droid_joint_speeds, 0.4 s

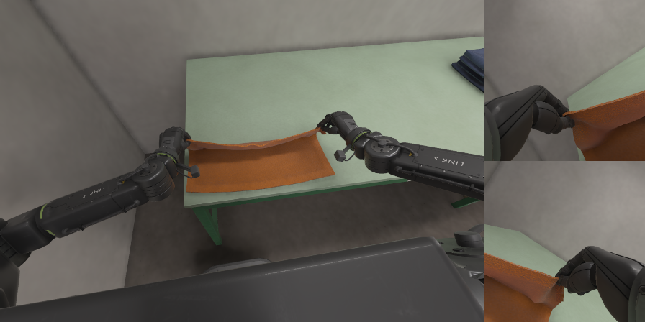R joints 21 85 -54 120 -33 -28 122, 503 -329 911, 56 20 -80, 82 -1 57, 0, tips 14 39 104, 19 44 106, 4 41 105, -11 38 102, -23 40 92. L joints 42 48 -74 126 -18 -64 91, 512 98 910, 56 -21 -80, -82 1 -57, 0, tips 15 -33 105, 18 -42 106, 4 -42 106, -11 -38 102, -23 -40 92. Torso joints 712. Base. Head -9 57. Camera 122 -11 1368, 53 -8 -84, -15 -99 0

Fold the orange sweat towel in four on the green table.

[-0.25, 0.09, -0.13, 0.10, -0.65, -0.34, 0.50, 1.00, 0.000, 0.000, 0.000, 0.000, 0.000, 0.000, 0.000, 0.000, 0.000, 0.000, 0.000, 0.000, 0.000, 0.000, 0.000, -0.20, 0.03, -0.13, 0.10, -0.41, -0.12, 0.14, 1.00, 0.000, 0.000, 0.000, 0.000, 0.000, 0.000, 0.000, 0.000, 0.000, 0.000, 0.000, 0.000, 0.000, 0.000, 0.000, 0.002, 0.000, 0.000, 0.000, 0.00, 0.00]
